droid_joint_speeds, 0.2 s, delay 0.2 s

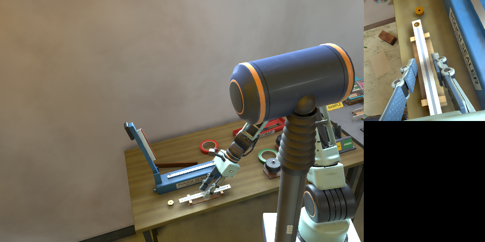R joints -10 33 27 128 63 28 43, 277 372 41, -23 60 -77, 93 36 0, 34. Torso joints 244. Base. Camera -523 267 965, 81 16 -57, 11 -99 -13

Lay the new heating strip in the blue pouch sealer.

[0.00, 0.01, 0.00, 0.00, 0.00, 0.00, -0.01, 0.89, 0.000, 0.000, 0.000, 0.00]
